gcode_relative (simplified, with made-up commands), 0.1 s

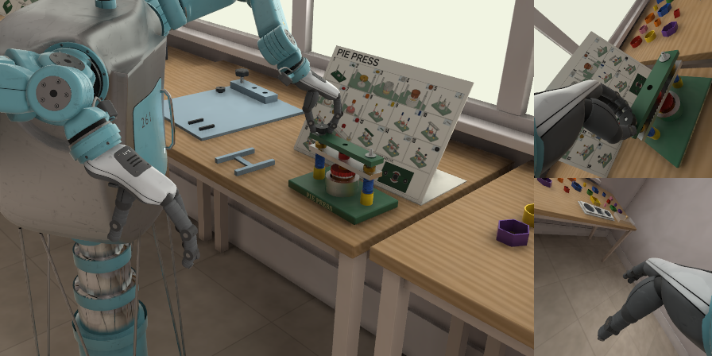R 271 -479 258, 0 0 -100, 96 -29 0, 96, tips 15 -12 123, 21 106 124, 4 106 125. L 474 233 153, 2 0 -100, -96 -29 -2, 21, tips 15 -25 124, 25 -62 126, 6 -61 125. Base. Camera 495 -1176 710, -9 89 -44, 99 11 1

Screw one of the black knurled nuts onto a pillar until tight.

T2 G91 G1 X-0.7 Y0.1 Z0.0 A-0.2 B-0.1 C-10.4 S6.5
